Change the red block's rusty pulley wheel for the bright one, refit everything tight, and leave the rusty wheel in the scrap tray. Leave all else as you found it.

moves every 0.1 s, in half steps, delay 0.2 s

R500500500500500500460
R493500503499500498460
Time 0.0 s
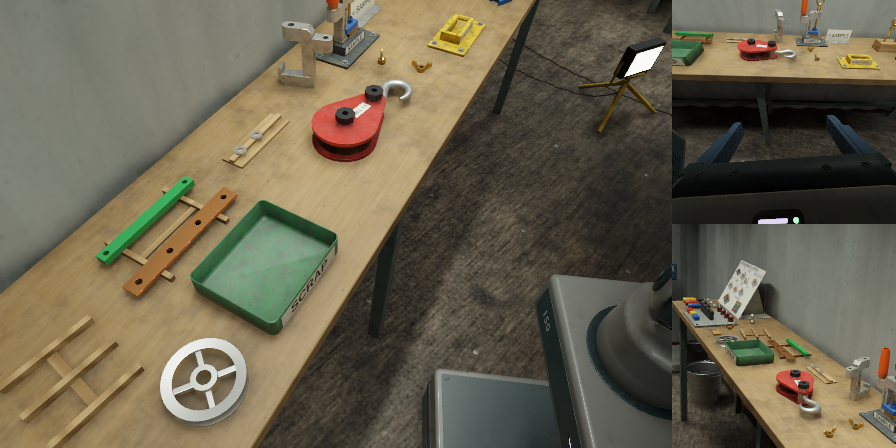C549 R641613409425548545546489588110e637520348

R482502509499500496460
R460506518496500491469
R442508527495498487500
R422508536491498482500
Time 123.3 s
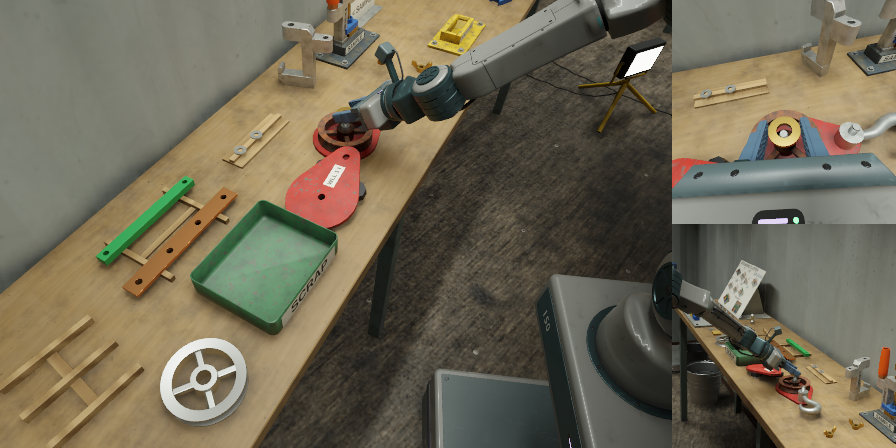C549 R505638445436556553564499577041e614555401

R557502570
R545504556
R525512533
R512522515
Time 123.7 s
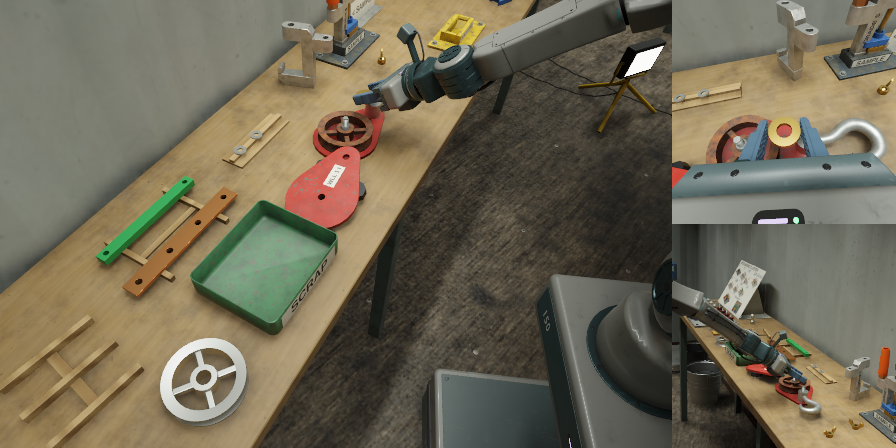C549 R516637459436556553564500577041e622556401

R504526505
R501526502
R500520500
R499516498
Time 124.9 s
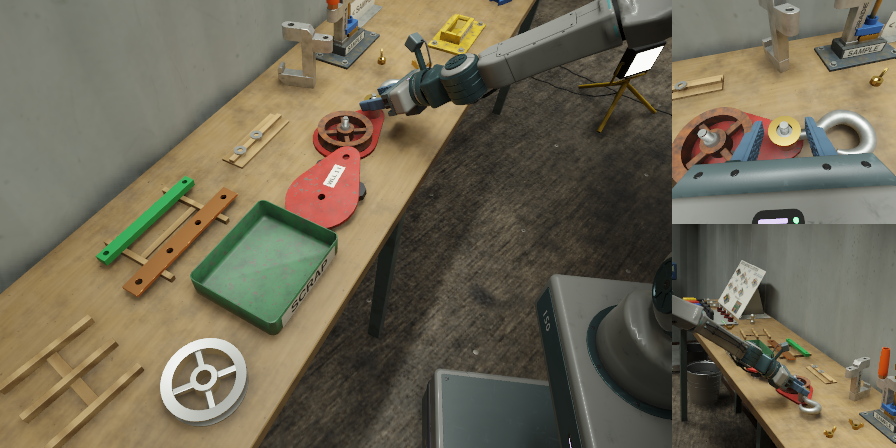C549 R519644464436556553564500577054e625563404

hold
R500492500
R500482500500500500492
R499462496
R495450491497500499500
R479452472493498494500
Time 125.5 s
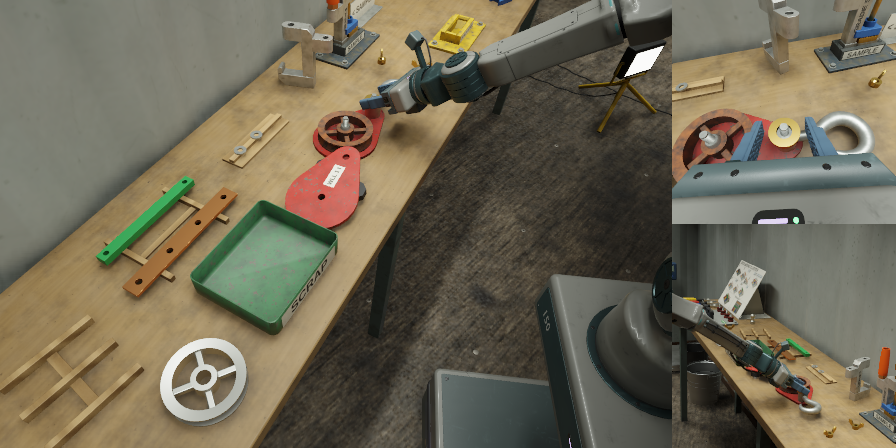C549 R519643464436556553564500577054e625562404

R462468450491498488500
R447488433488498485500
R444506427487498483500
R452516437488498485500
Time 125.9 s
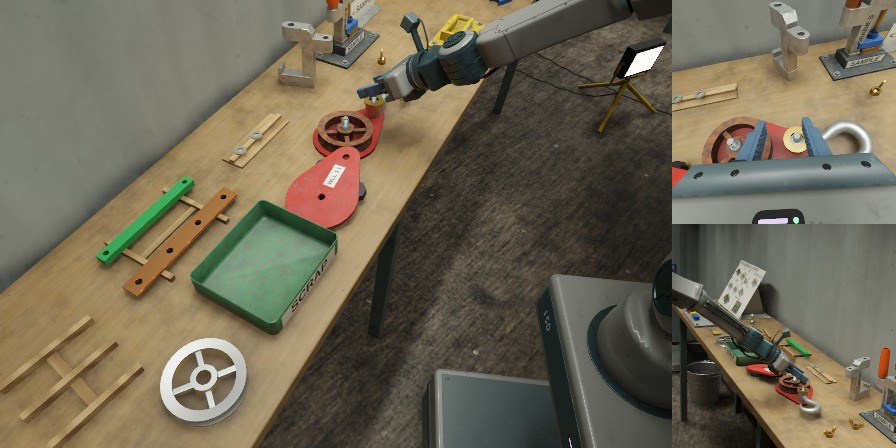C549 R516634458438560550563500578046e616548396

R464520450491498488500
R478516470495500491500
R487510483496500495500
R496504495
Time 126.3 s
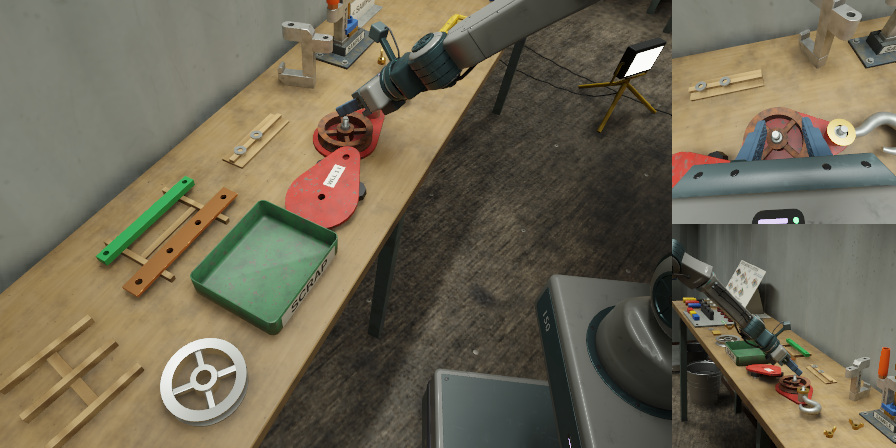C549 R506637445444570544562500579046e597539387

R502502499
hold
hold
R498506501500498500500
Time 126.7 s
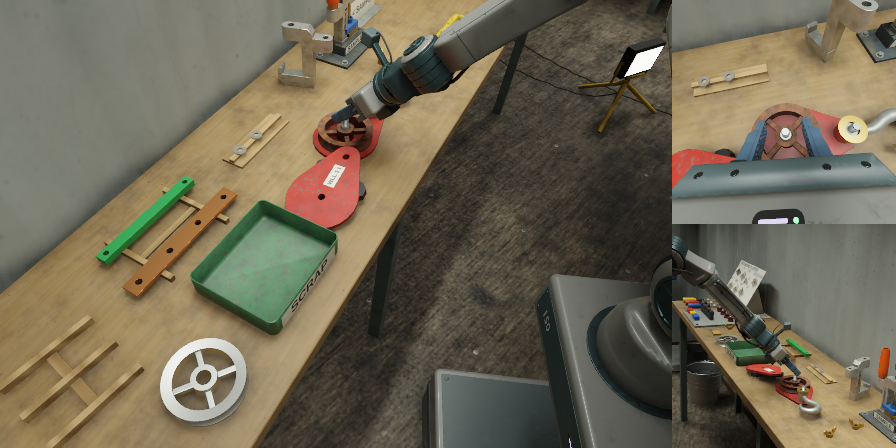C549 R505638444445572543562500578046e593538385

R498516501500496500500
R497530503500494500500
R497538503500492500500
R497540503
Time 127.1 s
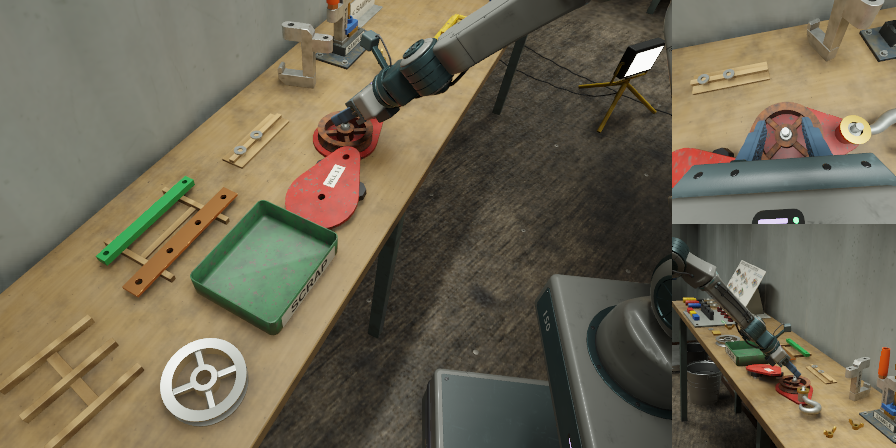C549 R504641443445572542561500580046e594539386

R498534501
R500524500
R499514498
R500506500
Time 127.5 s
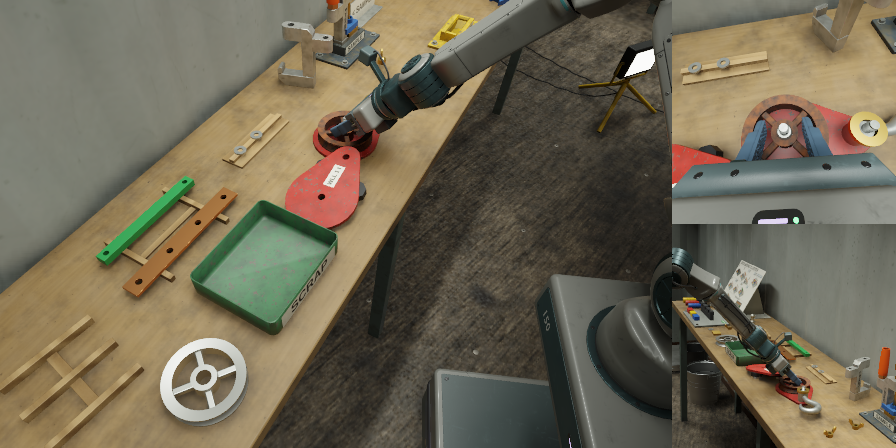C549 R504648444443572540558500581046e596546393

hold
hold
R500500500500500500460
R500500500500500500460
R500500500500498500465
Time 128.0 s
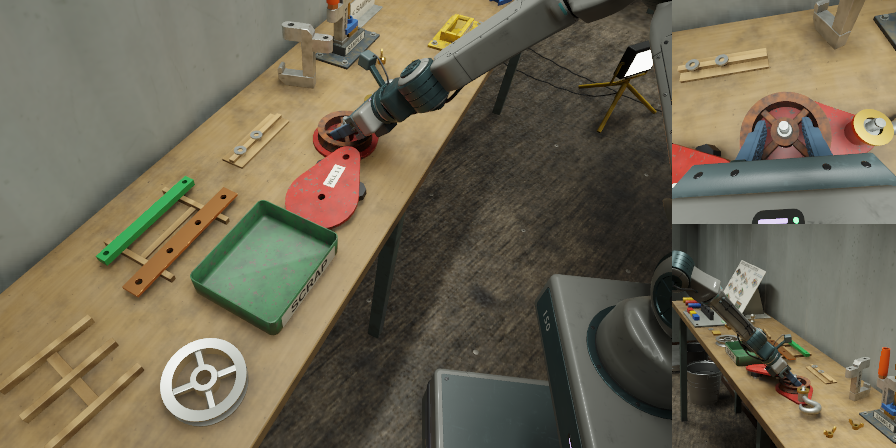C549 R504649444443572540558500581046e597547395

hold
R500500500500500500500
hold
hold
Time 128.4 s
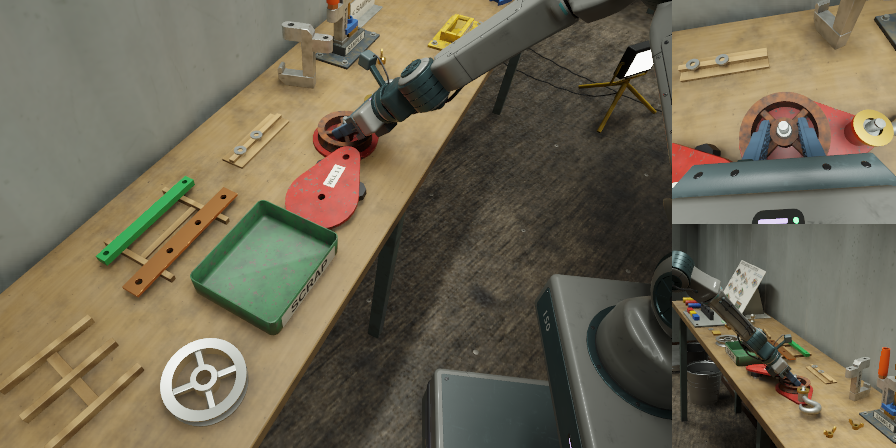C549 R504649444443572540558500582036e597548395

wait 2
R500490500
R500478500
R500454500
R499432498
R499418492
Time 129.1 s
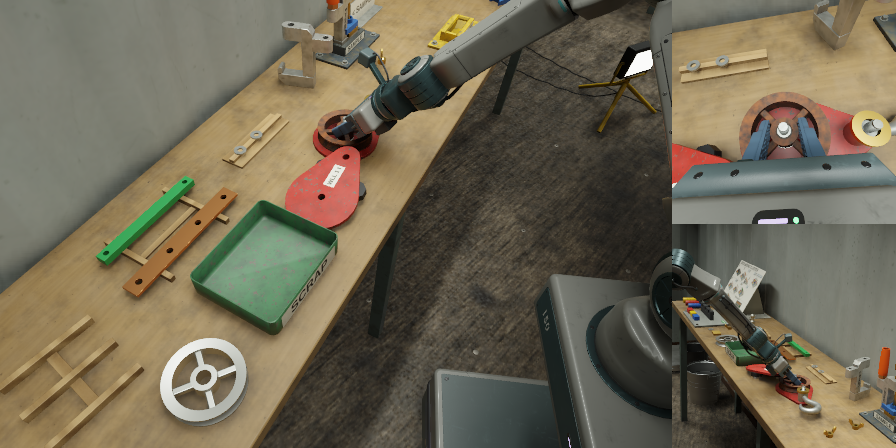C549 R504647444444572540558500582036e596546393

R496422484
R488440457503498501500
R479460429500496500500
R474474403500494500500
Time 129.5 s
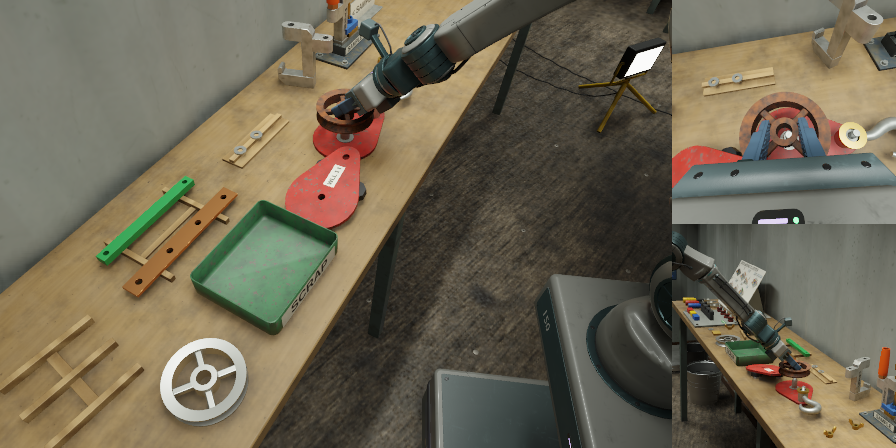C549 R503633442444572540558500582036e591535381

R470476392500494500500
R469484385501494502500
R470488387501494502500
R469492385500494500500
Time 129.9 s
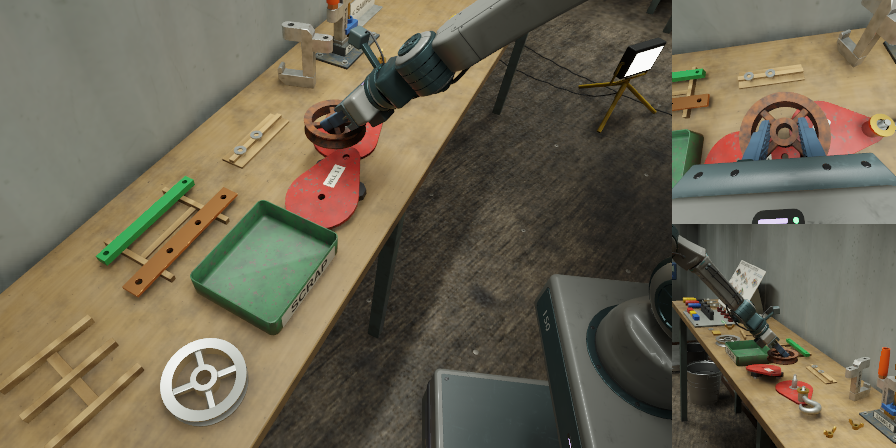C549 R498629423442572538555500584036e590528372

R469494385500494500500
R467496384498492501500
R470496387499492503500
R470496387501494502500
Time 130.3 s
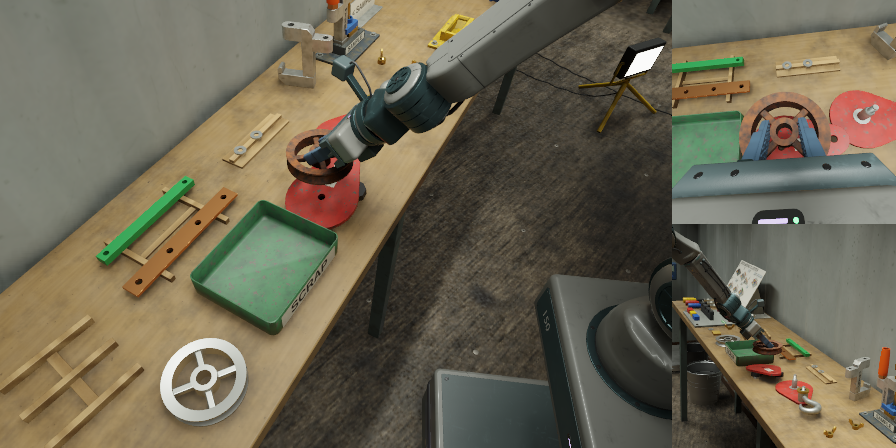C549 R492628399441572536551499586036e589525366

R469498384501494502500
R467498386500494500500
R470500392498494501500
R476500404500494500500e470506488
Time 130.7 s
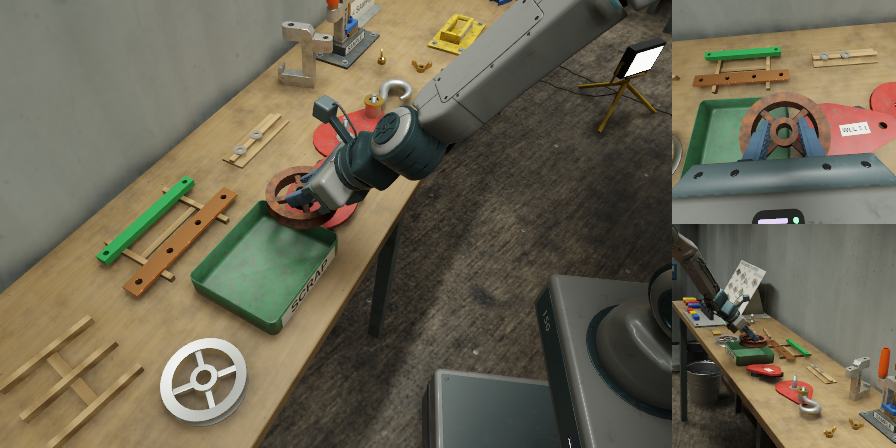C549 R485628376439572533547500588036e584523361

R482500424501494502500e474508495
R489498453e483506494
R495496474e491504493
R499496492e499500496
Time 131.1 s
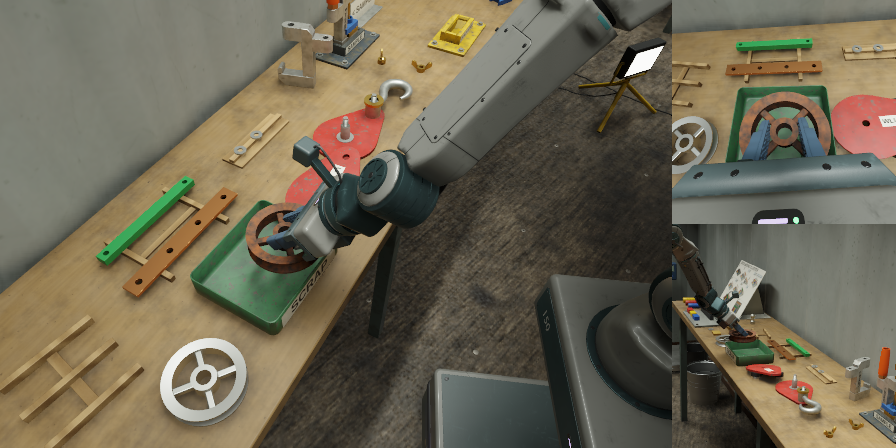C549 R481629359438572531544500590036e577524358

Re499500498
hold
R502494499
R502494499
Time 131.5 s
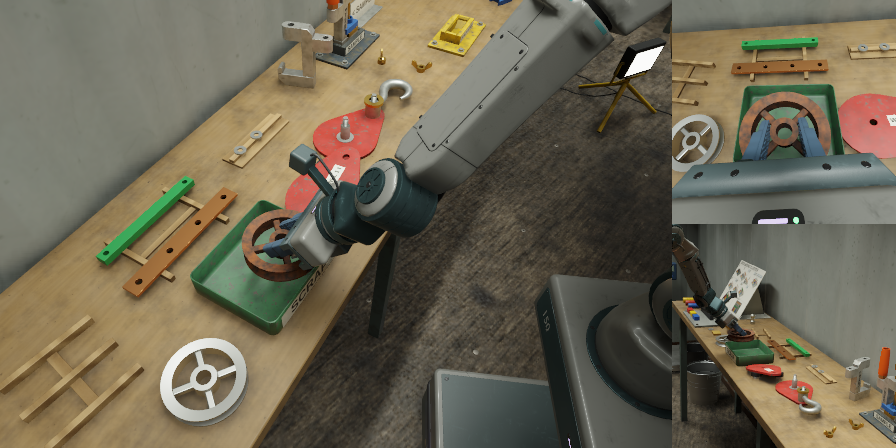C549 R480629357438572531544500590036e576525357

R496498501
R490506508
R475520518
R465534526
